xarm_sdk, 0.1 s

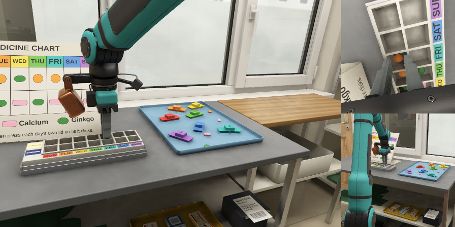R 722 166 52, 0 0 -100, -99 12 0, 21. Camera 109 324 331, 81 -48 -34, -49 -87 5
arm.set_servo_cartesian([721.6, 165.8, 51.7, -179.8, 0.0, -97.1])
arm.set_gripper_position(160)

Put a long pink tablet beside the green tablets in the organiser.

arm.set_servo_cartesian([717.0, 138.9, 65.3, -179.9, -0.1, -97.6])
